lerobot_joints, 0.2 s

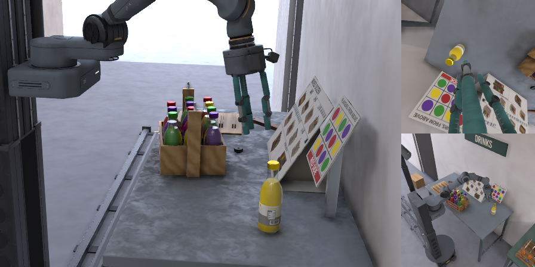R joints -3 33 45 72 -14 58 54, 668 -252 248, 21 -10 -97, -96 17 -22, 50. Torso joints 820. Base. Camera 660 -1590 660, -9 95 -31, 99 11 3
{"j1.pos": -2.6, "j2.pos": 33.0, "j3.pos": 44.8, "j4.pos": 71.9, "j5.pos": -14.4, "j6.pos": 58.2, "j7.pos": 53.8, "grip.pos": 39, "t1.pos": 819.8, "forward.pos": 0.0, "left.pos": 0.0, "turn_left.pos": 0.0}

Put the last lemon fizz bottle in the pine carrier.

{"j1.pos": 3.9, "j2.pos": 27.3, "j3.pos": 52.9, "j4.pos": 59.8, "j5.pos": -14.5, "j6.pos": 60.7, "j7.pos": 51.9, "grip.pos": 39, "t1.pos": 819.8, "forward.pos": 0.0, "left.pos": 0.0, "turn_left.pos": 0.0}
